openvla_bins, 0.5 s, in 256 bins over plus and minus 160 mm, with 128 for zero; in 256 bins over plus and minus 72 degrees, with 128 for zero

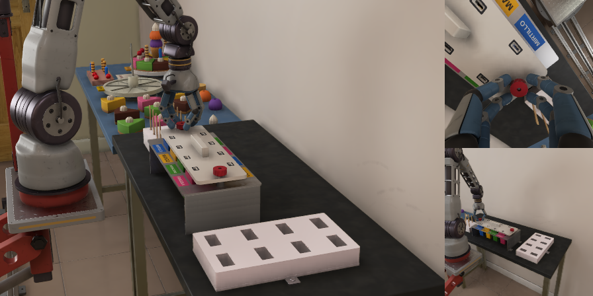R -108 -69 1793, 2 94 35, -92 -12 37, 24, tips 19 -20 147, 18 20 147, -18 20 147, -18 -20 146. Camera 698, -1 -94 -35

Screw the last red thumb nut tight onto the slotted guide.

128 128 128 127 51 99 16 128 133 127 128 123 127 128 123 127 128 132 127
